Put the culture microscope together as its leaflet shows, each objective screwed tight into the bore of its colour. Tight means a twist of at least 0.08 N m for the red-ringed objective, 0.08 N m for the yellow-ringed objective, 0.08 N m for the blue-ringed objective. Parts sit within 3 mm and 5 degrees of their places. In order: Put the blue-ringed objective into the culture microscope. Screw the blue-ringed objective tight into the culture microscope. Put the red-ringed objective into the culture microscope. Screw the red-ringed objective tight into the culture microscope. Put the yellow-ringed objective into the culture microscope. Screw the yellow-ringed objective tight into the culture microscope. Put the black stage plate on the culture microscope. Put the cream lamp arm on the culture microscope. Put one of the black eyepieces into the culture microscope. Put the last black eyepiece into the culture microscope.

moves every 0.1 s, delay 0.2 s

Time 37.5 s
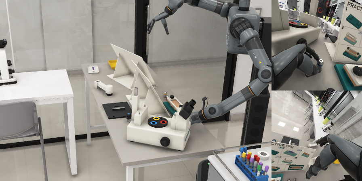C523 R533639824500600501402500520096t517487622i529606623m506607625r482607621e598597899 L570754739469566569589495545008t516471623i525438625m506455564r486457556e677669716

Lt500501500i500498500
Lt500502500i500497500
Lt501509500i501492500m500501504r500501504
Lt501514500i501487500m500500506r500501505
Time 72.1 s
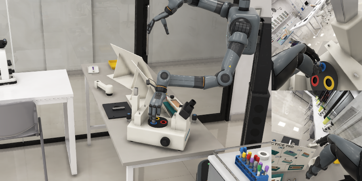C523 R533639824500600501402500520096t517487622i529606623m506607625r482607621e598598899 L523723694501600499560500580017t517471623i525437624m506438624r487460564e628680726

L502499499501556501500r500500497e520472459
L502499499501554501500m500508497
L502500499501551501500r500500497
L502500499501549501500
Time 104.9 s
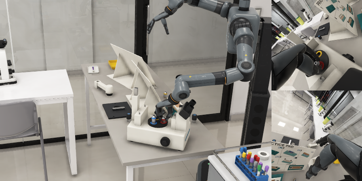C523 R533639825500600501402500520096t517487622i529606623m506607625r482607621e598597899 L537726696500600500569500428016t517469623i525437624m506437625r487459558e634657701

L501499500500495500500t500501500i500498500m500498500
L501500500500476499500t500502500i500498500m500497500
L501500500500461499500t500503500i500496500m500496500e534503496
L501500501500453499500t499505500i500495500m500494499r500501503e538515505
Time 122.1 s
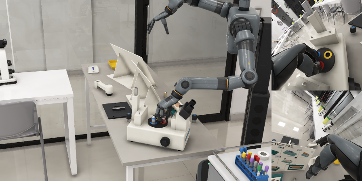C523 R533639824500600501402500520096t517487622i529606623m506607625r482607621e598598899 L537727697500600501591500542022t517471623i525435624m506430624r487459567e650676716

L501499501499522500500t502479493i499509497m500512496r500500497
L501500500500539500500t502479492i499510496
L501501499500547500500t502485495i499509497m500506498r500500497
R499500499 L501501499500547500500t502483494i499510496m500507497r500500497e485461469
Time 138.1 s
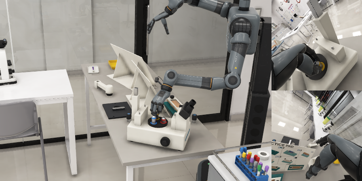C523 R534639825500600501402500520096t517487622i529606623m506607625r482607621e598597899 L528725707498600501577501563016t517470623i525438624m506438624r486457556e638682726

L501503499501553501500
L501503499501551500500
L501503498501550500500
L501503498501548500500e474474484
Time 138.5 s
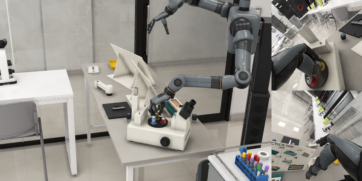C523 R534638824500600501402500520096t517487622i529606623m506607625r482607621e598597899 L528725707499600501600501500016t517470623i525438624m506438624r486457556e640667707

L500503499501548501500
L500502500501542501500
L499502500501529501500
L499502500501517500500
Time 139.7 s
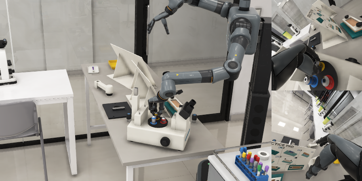C523 R534639824500600501402500520096t517487622i529606623m506607625r482607621e598597899 L528725707501600501558501419016t517470623i525438625m506437625r486457556e623658705

L501497500500485500500t500501500i500498500m500498500
L502498500499470500500t500501500i500498500m500497500
L502500500499458499500t500502500i500497500m500497500
L501500501500454500500t500504500i501494500m500495500r500501504
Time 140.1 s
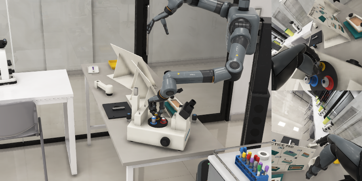C523 R533639824500600501402500520096t517487622i529606623m506607625r482607621e598597899 L528724707501600499580499440021t517472624i525435625m506434625r486457556e629658703

L500500501500454501500i501494499m500496499r500501505e527517507
L499501502500453500500r500501505
L498500502500450500500i500499500r500501505
L498500502499447500500r500501505
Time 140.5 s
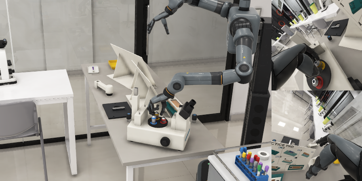C523 R533639824500600501402500520096t517487622i529606623m506607625r482607621e598597899 L529724707501600501600499495029t517476624i526429624m506430624r487458561e641665705

L498500501499445500500r500501504
L498501501499444499500t500496500i500502500m500503500r500501503
L498501501499445499500t500495500i500505500m500504500
L499501501499451498500m500504501
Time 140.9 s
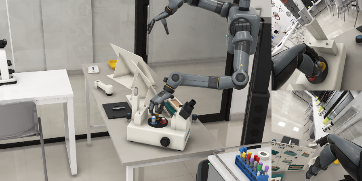C523 R533639824500600501402500520096t517487622i529606623m506607625r482607621e598597899 L528724707499600501565499576027t517474624i526430625m506432624r487460566e637680722

L500501500499464498500t500496500i500505500m500503501
L500501500499480499500t500496500i500505500m500504500
L501501500499499499500t500501500i500502500m500502500
L501500500500517500500t500495499m500502499r500500499
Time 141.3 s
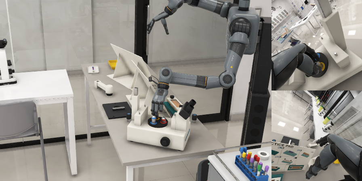C523 R533639824500600501402500520096t517487622i529606623m506607625r482607621e598597899 L527724707500600500527500596019t517471624i525435625m506435625r487460567e625683734

L502500500500535500500t501490497i500503499m500505498r500500497
L502500500500547501500t501486495i500505498m500506497e535489465
L502499499500554501500t500487496r500500497
L502499499500556501500t500486496i500506498m500507497r500500497
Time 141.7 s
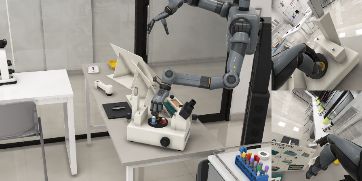C523 R533639825500600501402500520096t517487622i529606623m506607625r482607621e598597899 L528724708500600500566500575016t518469623i525437624m506436624r487460564e635681725

L502499498501556501500t499487497m500507498r500500497
L502499498501554501500r500500497
L502499498501550501500r500500497
L502500498501547501500
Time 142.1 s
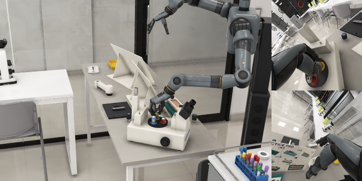C523 R533639824500600501402500520096t517487622i529606623m506607625r482607621e598597899 L528724708501600500600499503015t518469623i525437624m506436624r487460561e641667707

L501500498501546501500m500508497r500499497
L500500498501547501500
L499499499501543501500t500493498i500503499m500505498r500500499
L499499499501532501500t500499500i500501500m500501500r500501501
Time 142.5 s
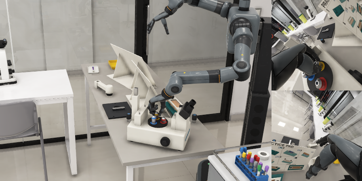C523 R533639824500600501402500520096t517487622i529606623m506607625r482607621e598597899 L529724707500600500574499432015t518468623i525437624m506435625r487459557e631656701

L499499500501516500500t500501500i500499500m500499500r500501502
L500499500500498500500t500501500i500498500m500498500
L500500500500480499500t499502500i500498500m500497500
L501500500500464499500t499502500i500497500m500497500e531505494
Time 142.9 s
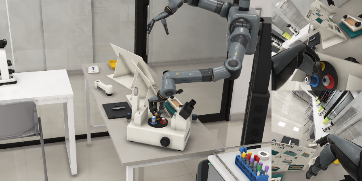C523 R533639824500600501402500520096t517487622i529606623m506607625r482607621e598597899 L528724707500600500564500423019t518470624i525435624m506434625r487460559e625656703

L501500501500454499500t499506500i501495500m500496500r500500503e537515501
L500499501500453500500i501494500m500498500r500500505e533522508
L499499501499454501500r500500505
L498500502499452500500i500500501r500500504
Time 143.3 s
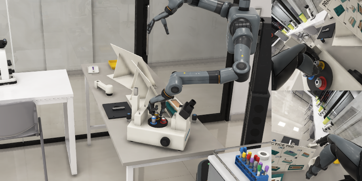C523 R533639824500600501402500520096t517487622i529606623m506607625r482607621e598597899 L529724707501600501595499470028t517475624i526430624m506430625r487460562e638661703

L498500502499449500500i500502500r500500503e505540537
L498500501499445500500
L498500501499443499500t500498500i500502500m500502500
L498500501499445499500t500495500i500505500m500506500
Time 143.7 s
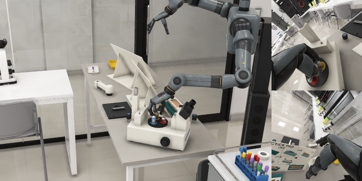C523 R533639824500600501402500520096t517487622i529606623m506607625r482607621e598597899 L528724707500600501585499552029t517476624i526430624m506430625r487460566e641676716

L498501501499447499500
L499501500499457498500t500495500i499505500m500506500e467506528
L500500501499471498500t500496500i500505500
L501500501499490499500t500499500i500501500m500502499
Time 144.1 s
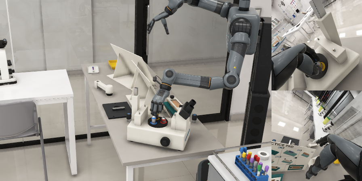C523 R533639825500600501402500520096t517487622i529606623m506607625r482607621e598597899 L527724707499600501537499593020t517472624i525435625m506435625r487460566e628683732

L501500501499508499500t501494498i500502499m500504498r500499499
L501500500500526500500t501489496i500503498m500506497r500500497
L502500500500541500500i500504498
L502499500500551501500t500489497i500504499m500506498r500500497e535486463
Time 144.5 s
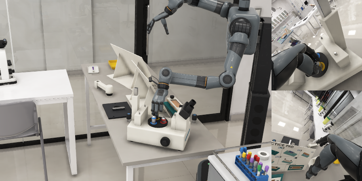C523 R533639824500600501402500520096t517487622i529606623m506607625r482607621e598597899 L528724707500600500551500586016t518470623i525437624m506437625r487460565e629683731

L502499499500556501500t500489497i500505499m500507497r500500497
L502499499501556501500r500500497
L502499499501555501500t500488497r500500497
L502499499501552501500r500500497
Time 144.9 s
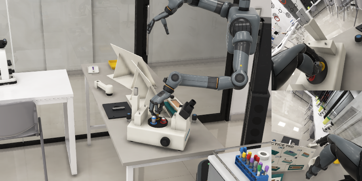C523 R533639824500600501402500520096t517487622i529606623m506607625r482607621e598597899 L528724708501600500597499523016t518469623i525437624m506437624r487460561e641674714

L502500499501549501500
L502500498501546501500i500506498m500508497r500499498
L501500498501546500500
L500499499500546500500
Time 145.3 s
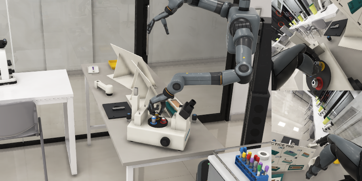C523 R533639824500600501402500520096t517487622i529606623m506607625r482607621e598597899 L528724707500600500592500460015t518468623i525437624m506436624r487460559e636659701

L500499500501536501500t499490497r500499499
L500498500502522501500
L500498500501511500500
Lt499491497i500504499m500507497r500499499
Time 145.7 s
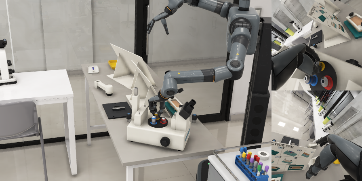C523 R533639824500600501402500520096t517487622i529606623m506607625r482607621e598597899 L528724707500600500559500419015t517469623i525437624m506436625r487458557e625656703

Lt499493498i500503499m500506498
hold
hold
hold
hold
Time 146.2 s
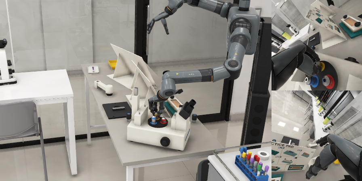C523 R533639824500600501402500520096t517487622i529606623m506607625r482607621e598597899 L528724707501600500558500419016t517469623i525437624m506436625r486457556e623656703

L500498500
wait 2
L500498500500502500500t499496499i500502500m500503499
Lt500499500i500501500m500501500
L500498500500495500500t500501500i500499500m500499500
L500499500500484500500t500502500i500498500m500498500
L501500500499469500500t500502500i500497500m500497500
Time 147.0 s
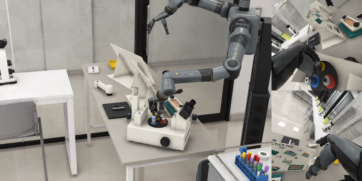C523 R533639824500600501402500520096t517487622i529606623m506607625r482607621e598597899 L528724707501600500559500420018t517471623i525436624m506436625r486457556e624656703

L502501501499457499500t500502500i500497500m500497500e537513499
L502500501500453500500t500503500i500497500m500497500e535522507
L500500501500452500500m500497500r500500501
L498500502500451500500i500499500e519532523
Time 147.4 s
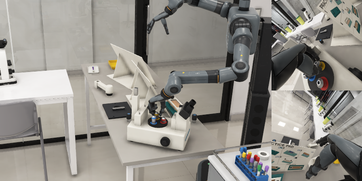C523 R533639824500600501402500520096t517487622i529606623m506607625r482607621e598597899 L529724707501600500593499463024t517473623i525432624m506432625r486457556e637661703

L498500502499449500500t500501500m500498500r500501502
L499501501499446500500t500501500r500501505
L498500501499444500500t500502500i500499500r500502507
L499501501499444499500t500496500i500504500m500506499r500502508
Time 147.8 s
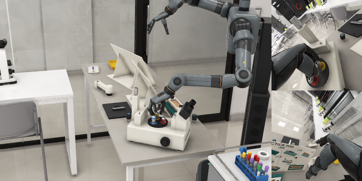C523 R533639824500600501402500520096t517487622i529606623m506607625r482607621e598597899 L528724707500600501589499546028t517475623i525431624m506430625r487458560e641675715

L499501501499445498500
L499501501499453498500m500506499
L499501501499467499500t500497500i500504500m500504500
L500501501499484499500t500499500i500499500m500501500
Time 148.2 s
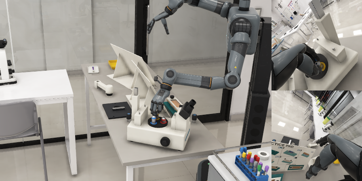C523 R533639825500600501402500520096t517487622i529606623m506607625r482607621e598597899 L528724707499600501540499592020t517472623i525435624m506435624r487460566e628683732

L501501501499503499500t500494499i500502500m500502499r500500499
L501500500499521499500t501490497i500503499m500504498r500500497e516497484
L502500500500537500500t501490497i500504499m500505498
L502500499500548501500t501489497i500504499m500506498r500500497
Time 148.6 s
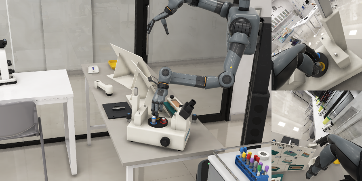C523 R533639824500600501402500520096t517487622i529606623m506607625r482607621e598597899 L527724707500600500540500592017t517470623i525437624m506436624r487460566e628683732

L502500499500555501500t500490497r500500497e533481459
L502500499501556501500t500488497i500505499m500507498r500500497
L502500499501556501500r500500497
L502500498501554501500r500500497
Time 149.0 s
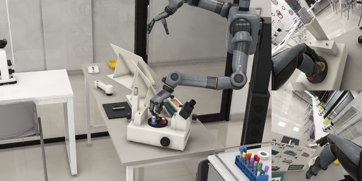C523 R533639824500600501402500520096t517487622i529606623m506607625r482607621e598598899 L528724708501600500592499538016t518469623i525437624m506436624r487460562e640676716

L502500498501551501500
L502500498501548500500t499489497i500506498m500508497r500499498e480468478
L501500498500547500500
L500500498501547501500t499491497m500507497r500499499
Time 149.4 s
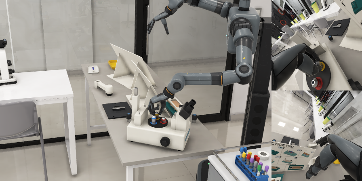C523 R533639824500600501402500520096t517487622i529606623m506607625r482607621e598598899 L528724707501600500593499464015t518468623i525437624m506436625r487460559e637660702

L500499499501540501500t500496499i500502500m500503499
L500499499501528501500t501500500i500499500m500499500r500501501
L500499500501510500500t501500500i500498500
L500499500501493499500t500501500i500498500m500498500
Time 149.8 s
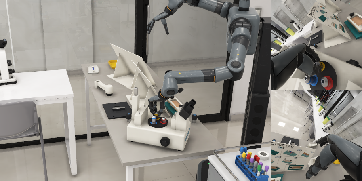C523 R533639824500600501402500520096t517487622i529606623m506607625r482607621e598598899 L528724707500600500558500419017t519470623i525436625m506435625r487459558e625657703

L500500500500475499500t499502500i500498500m500498500
L501501500499460499500t499504500i500496500m500496500e534508496
L501500501500453500500t499505500i500495500m500496500r500500503e537517504
L500499501500452500500r500500505e531524512
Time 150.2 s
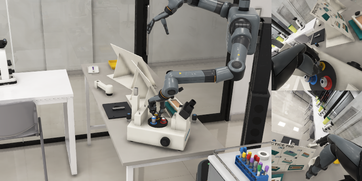C523 R533639824500600501402500520096t517487622i529606623m506607625r482607621e598597899 L529724707501600500587499450024t518472623i525433624m506432625r487460559e632658702

L499499501500451500500t499503500i500498500r500500506
L498500502499449500500r500500505
L498500501499447500500
L498500501499444500500
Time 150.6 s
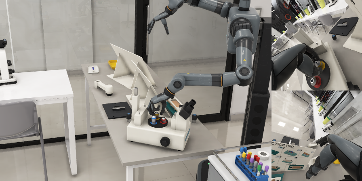C523 R533639824500600501402500520096t517487622i529606623m506607625r482607621e598597899 L528724707501600501598499522029t517476623i526430624m506430625r487460566e642670710

L498500501499444499500t500497500i500503500m500503500
L498500502499445499500t500496500i500504500m500505500
L499501501498450498500t500496500i500504500m500505500
L499501500499462498500t500496500i500504500m500505500
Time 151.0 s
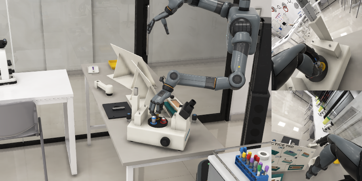C523 R533639824500600501402500520096t517487622i529606623m506607625r482607621e598597899 L528724707499600501559499580025t517474623i525432624m506433624r487460566e633683728

L499500500499478499500t500497500i500504500m500504500
L501500501499497499500t500497500i500504500m500500499
L502500501500515500500i500501500m500502499
L502500500500533500500t501493498i500502499m500505498r500499498
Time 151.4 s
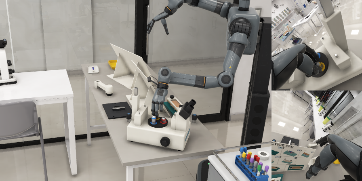C523 R533639824500600501402500520096t517487622i529606623m506607625r482607621e598597899 L527724707500600500532500595018t517471624i525437625m506435625r487460566e625684735

L502500500500547500500t501488496i500504498m500508497r500500497e534490467
L502500499500554501500i500505498
L502500499501556501500t500488497i500506499m500508498r500500497
L502499499501555501500t499488497m500508498r500500497
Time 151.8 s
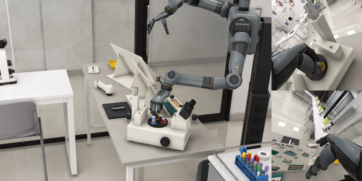C523 R533639824500600501402500520096t517487622i529606623m506607625r482607621e598597899 L528724708501600500579499561016t518469623i525437624m506437624r487460564e637680723

L502499499501554501500
L502500499501552501500r500500497
L502500498501549501500
L502500498501547501500
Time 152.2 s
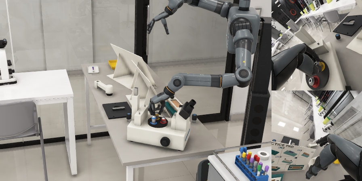C523 R533639824500600501402500520096t517487622i529606623m506607625r482607621e598597899 L528724708501600500599499486016t518469623i525438624m506437625r487460561e640665706

L501500498501547501500r500499498
L500500498501542501500
L500499499501529501500
L500499500501516500500r500499499
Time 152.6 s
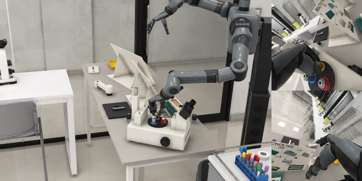C523 R533639824500600501402500520096t517487622i529606623m506607625r482607621e598597899 L528724707500600500565500424016t518469623i525438624m506436625r487459558e628657703

L499499500500507500500
Lt499491497i500504498m500508497r500499499
Lt499489497r500499499
Lt499491497
